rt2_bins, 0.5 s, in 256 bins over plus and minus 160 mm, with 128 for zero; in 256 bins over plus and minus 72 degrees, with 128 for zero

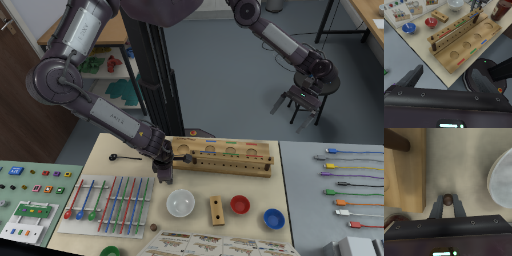R 253 -381 15, 0 0 -100, 61 -79 0, 21. L 542 -8 157, -24 -66 -71, -94 34 0, 110. Base. Camera 623 -640 831, -41 49 -77, 82 57 -9

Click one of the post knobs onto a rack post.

0 129 129 145 128 128 128 255 128 128 128 128 128 128 0 128 128 128
